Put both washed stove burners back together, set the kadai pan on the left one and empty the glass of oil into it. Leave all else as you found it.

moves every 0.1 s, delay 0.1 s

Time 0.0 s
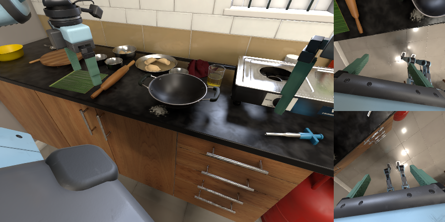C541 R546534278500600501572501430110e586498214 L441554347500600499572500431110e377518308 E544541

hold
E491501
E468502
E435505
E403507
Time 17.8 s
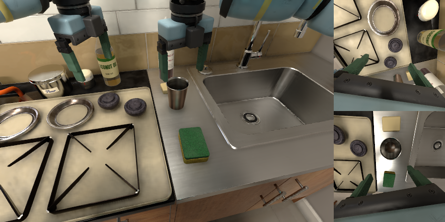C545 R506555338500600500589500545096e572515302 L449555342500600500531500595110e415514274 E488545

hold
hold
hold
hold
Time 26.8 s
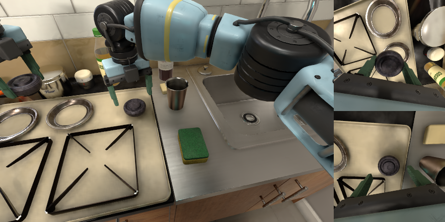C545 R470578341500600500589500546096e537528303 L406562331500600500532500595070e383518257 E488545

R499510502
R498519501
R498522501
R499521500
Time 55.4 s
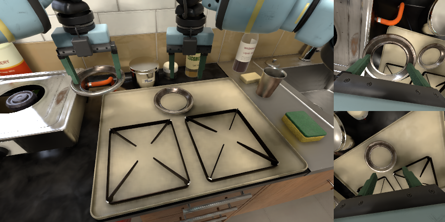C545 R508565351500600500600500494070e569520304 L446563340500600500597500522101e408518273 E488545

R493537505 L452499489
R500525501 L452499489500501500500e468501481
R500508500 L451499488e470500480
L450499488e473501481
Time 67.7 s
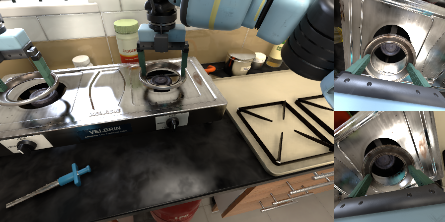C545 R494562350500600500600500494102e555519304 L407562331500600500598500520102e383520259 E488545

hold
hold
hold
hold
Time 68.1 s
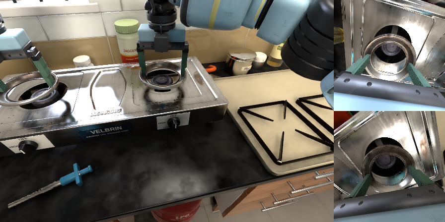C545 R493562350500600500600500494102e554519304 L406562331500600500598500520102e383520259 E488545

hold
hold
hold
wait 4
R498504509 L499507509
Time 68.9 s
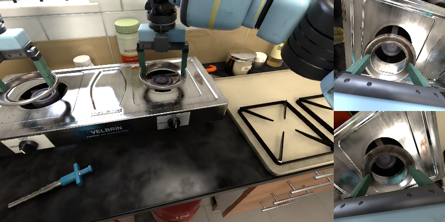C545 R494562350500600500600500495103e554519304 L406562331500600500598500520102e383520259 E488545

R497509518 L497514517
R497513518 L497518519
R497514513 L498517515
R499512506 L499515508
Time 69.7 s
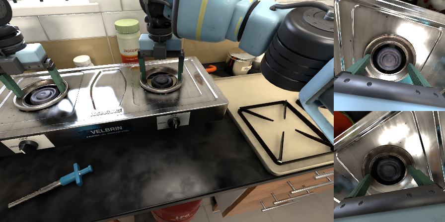C545 R492571357500600500600500495102e548524305 L405574339500600500598500520102e388526264 E488545

hold
hold
hold
R500503500500500501490 L500502500500500500490
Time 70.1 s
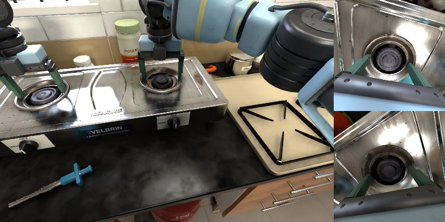C545 R492571357501600500600499495103e547525305 L405574339500600500598500520102e387526264 E488545

R500503500500500501490 L500502500500500500490
R500504500500500501490 L500503500499500500490
L499502501500500500492
L500501501500500500500
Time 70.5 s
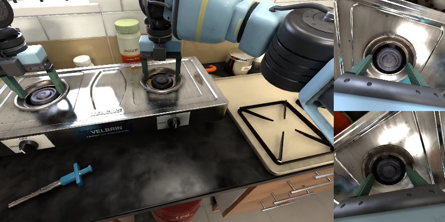C545 R492572357500600500600500495085e548525305 L405574339500600499598500520092e388527264 E488545

L500501500
hold
R501491498500501500500 L500489500
R503480495500502500460 L500476500500500500460
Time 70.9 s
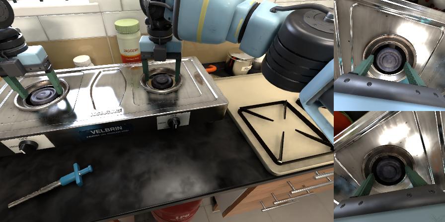C545 R492571357500600500600500494085e548525305 L405574339500600499598500520084e387527264 E488545

R510480485500506500460 L510475494500504500460e501486496
R518489473500510500460 L524484486500509500464e496488493
R524495465500513500471 L533492481500513500500
R525496461500514500500 L538495478500515500500
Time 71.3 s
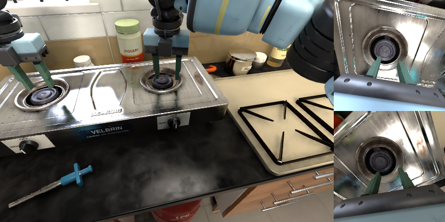C545 R498565349500600501599500483042e558521305 L412566335500600500599500511044e388522263 E488545

R526496460499515500500 L540497477500516500500
R526495460499515500500e540491491 L541498476500516500500
R526495459500515500500 L542498476500516500500
R527496459500516500500 L542497477500516500500e506495503
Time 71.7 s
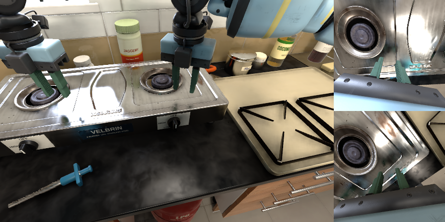C545 R510563329500600501591501459034e582517301 L432564323500600500599500484034e386521262 E488545

R522497467499513500500 L541497477499517500500e509494505
R511498483 L541498477499516500500e511493506
L541498477500516500500
L541498477500516500500
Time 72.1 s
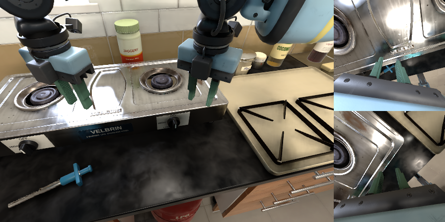C545 R516562320500600500586501449034e589516298 L448563314500600500593501462034e390518263 E488545

L533498481500513500500
L517499490
L504500498499502499500
hold
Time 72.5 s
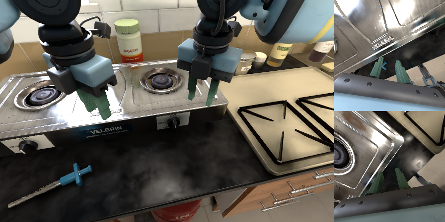C545 R516562320500600500586500449034e589516298 L460562308499600501586501449034e395517266 E488545

hold
hold
B500497500
B500494500
B500492500
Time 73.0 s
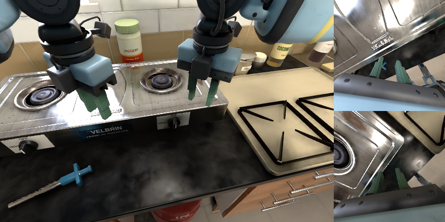C545 R516562320500600500586500449034e590516298 L460562308500600500586500448034e395517266 E488545

B500489500
B500486501
L500500500 B500484501
B500482500
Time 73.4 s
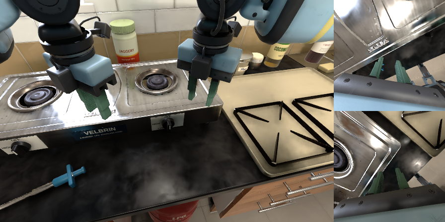C545 R516562320500600500586500449034e590516298 L460562308500600500586500448034e395517266 E488545

B500479500
B500476500
B500474501
B500472501
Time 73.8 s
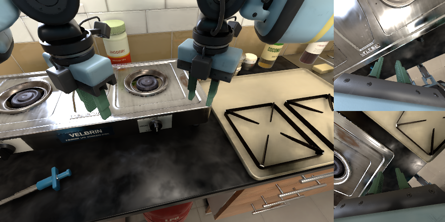C545 R516562320500600500586500449034e590516298 L459562308500600500586500448034e395517266 E488545

B501470501
B501469500
B500467500
B500465501
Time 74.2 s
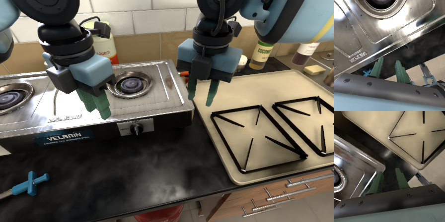C545 R516562320500600500586500449034e589516298 L459562308500600500586500449034e395517266 E488545

B500464501
B500463501
B500462501
B500462501
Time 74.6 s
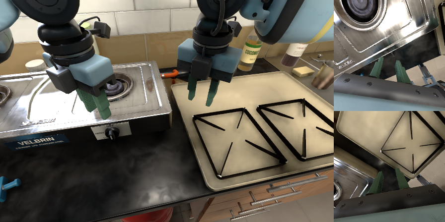C545 R516562320500600500586500449034e589516298 L459562308500600500586500449034e395517266 E488545

B500462501
B500461501
B501461501
B501461500
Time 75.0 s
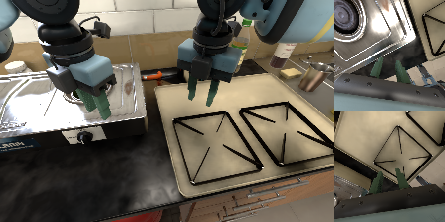C545 R516562320500600500586500449034e589516298 L459562308500600500586500449034e395517266 E488545

B500461500
B500462501
B500463501
B500464501
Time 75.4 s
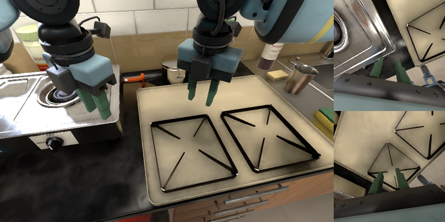C545 R516562320500600500586500449034e589516298 L459562308500600500586500449034e394517266 E488545

B500465501
B500467501
B500469500
B500470500
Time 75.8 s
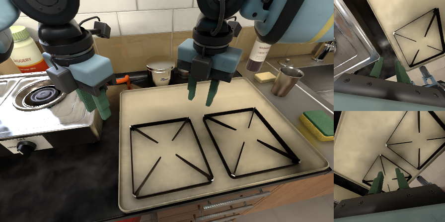C545 R516562320500600500586500449034e589516298 L459562308500600500586500449034e394517266 E488545

B501472501
B501474501
B500476500
B500478500
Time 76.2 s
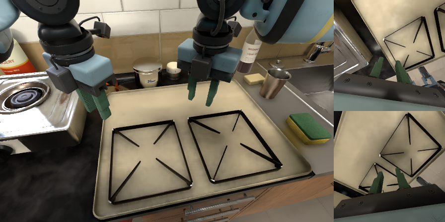C545 R516562320500600500586500449034e589516298 L459562308500600500586500449034e394517266 E488545

B500480501
B500483501
B500486500
B500489500
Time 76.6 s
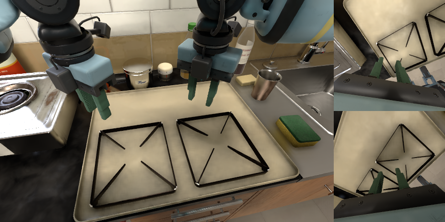C545 R516562320500600500586500449034e589516298 L459562308500600500586500449034e394517266 E488545

B500492500
B500495500
B500497500
hold
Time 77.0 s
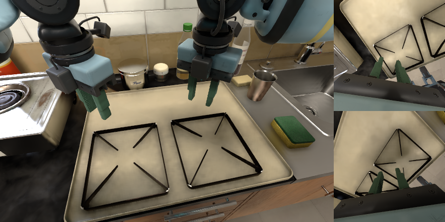C545 R516562320500600500586500449034e589516298 L459562308500600500586500449034e394517266 E488545

hold
R500500497 L500500497
R502502483 L503502482
R505503467500501500500 L507505466
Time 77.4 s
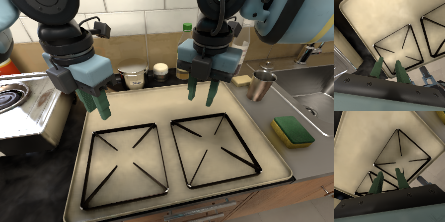C545 R516562319500600500586500449034e589516298 L459562307500600500586500449034e394517266 E488545

R506504459500502500500 L509508459500501500500
R505506460e511497494 L508512461e492501495
R504515469500501500500 L505521472500501500500e494504497
R503524479 L503529484
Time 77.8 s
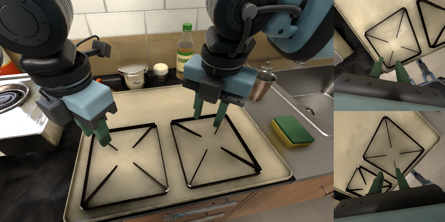C545 R518564303500600500585500448034e594515296 L463565291500600500585500448034e390518264 E488545

R502530489 L501534493
R500531496 L500532499
R499519499 L500520501
R500506500
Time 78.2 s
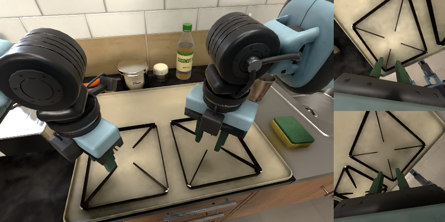C545 R519576297500600500585500447034e596520297 L463579287500600500585500447034e389524264 E488545

hold
R500500500
R500502500 L500502500
R500511499 L500511501
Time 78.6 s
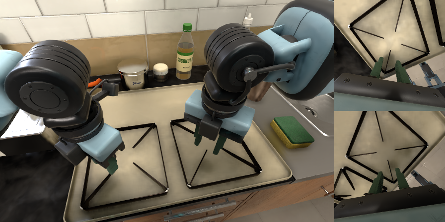C545 R519578297500600500585500447034e596521297 L463581287500600500585500447034e389525265 E488545

R500521499 L500521501
R500525499e499511503 L500525501e500510502
R500524500e499507502 L500524501
R500518500e499507502 L500518500
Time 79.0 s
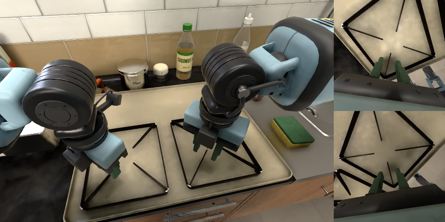C545 R519585297500600500585500447034e595524298 L464588287500600500585500447034e389529265 E488545

R499512500 L500512500
R500507500 L500507500
hold
hold
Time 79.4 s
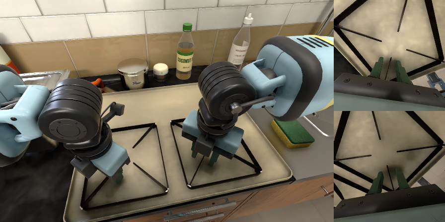C545 R519591297500600500585500447034e595527299 L464595287500600500585500447034e389532266 E488545

R500499499500500500466 L500499500500500500466
R500500500
hold
hold
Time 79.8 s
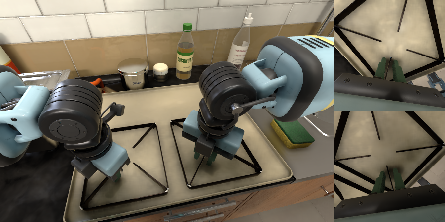C545 R519591297500600500585500447016e595527299 L464594287500600500585500447013e389532266 E488545

hold
hold
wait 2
R500487500 L500487500
R500473500 L500472500
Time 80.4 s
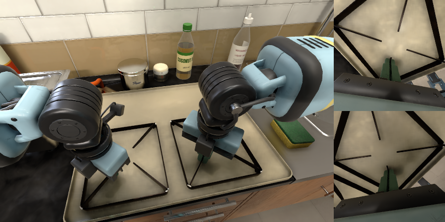C545 R519592297500600500585500447003e595527299 L464594287500600500585500447003e389532266 E488545

R500461500 L500459500
R500453501e500477494 L500451500
R500452508e499475493 L498449503
R501457517 L494453509
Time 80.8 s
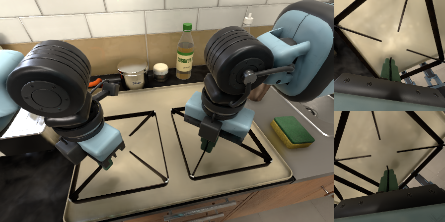C545 R519576297500600500585500447003e596520296 L463578287500600500585500447003e389524264 E488545

R503472531 L485467522
R504487543 L476481534500499500500e496495495
R504496549500499499500 L472492541e496500497
R505498550 L471496542501499500500e498504500
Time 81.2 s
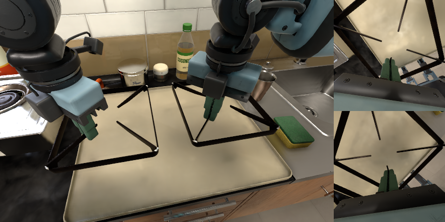C545 R520563310499600500585500447003e595516296 L457563296500600499585499448003e388518262 E488545

R505499550 L471498542e500503501
R505500549501499500500 L471499542501499500500
R505500550 L471498543
R505499547 L473499540
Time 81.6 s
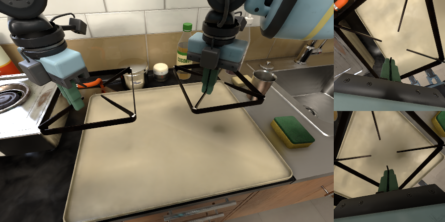C545 R522562332500600499586500449003e591518298 L444562315500600499586499449003e388519263 E488545

R503500529 L483500525
R501500509
Re500496499
hold
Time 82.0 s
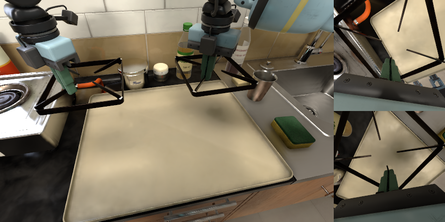C545 R524562344500600499586500449003e586519300 L437562326500600499586499449003e391521265 E488545

hold
hold
hold
hold
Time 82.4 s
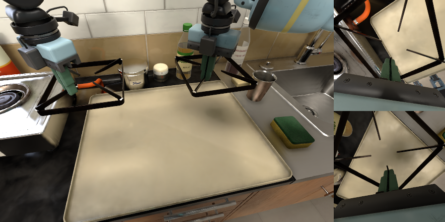C545 R524562345500600500586500449003e586519300 L437562326500600500586500449003e391521265 E488545

B500502500
B500505500
R499499500 B500507500
B500509500
B500512499
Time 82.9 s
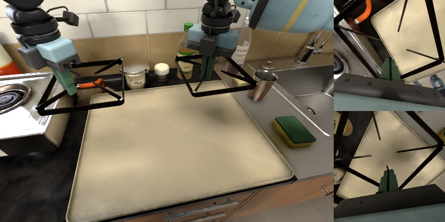C545 R524562345500600500586500449003e586519300 L437562326500600500586500449003e391521265 E488545

L500499500 B500514499
B500516499
B500518500
B500520500
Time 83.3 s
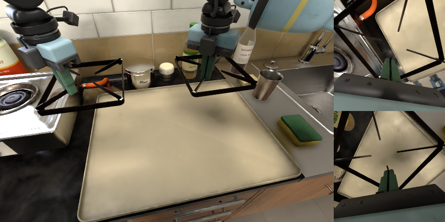C545 R524562345500600500586500449003e585519300 L437562326500600500586500449003e391521265 E488545

B500523499
B500524499
B500526499
B500528499
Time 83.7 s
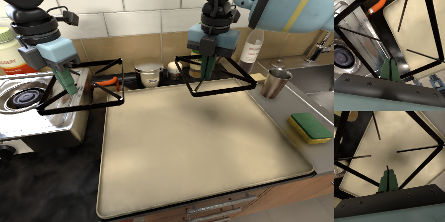C545 R524562345500600500586500449003e586519300 L437562326500600500586500449003e391521265 E488545

B500530499
B500531499
B500532499
B500533499
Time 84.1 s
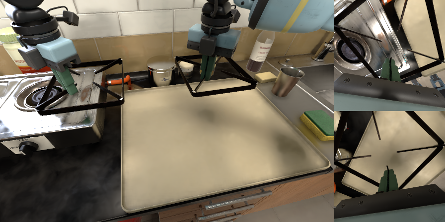C545 R524562345500600500586500449003e586519300 L437562326500600500586500449003e391521265 E488545

B500535498
B500536498
B500537499
B500538499
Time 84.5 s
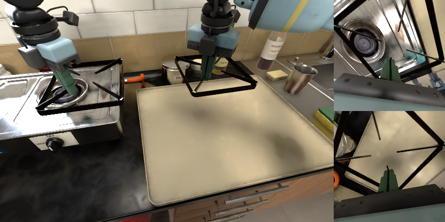C545 R524562345500600500586500449003e586519300 L437562326500600500586500449003e391521265 E488545

B500539499
B499539498
B499539498
B500539499
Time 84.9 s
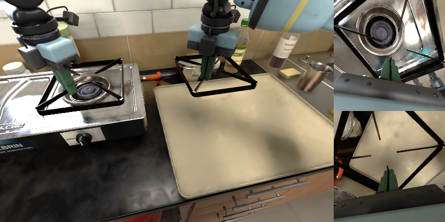C545 R524562345500600500586500449003e586519300 L437562326500600500586500449003e391521265 E488545

B500539499
B500539499
B500540498
B500539498
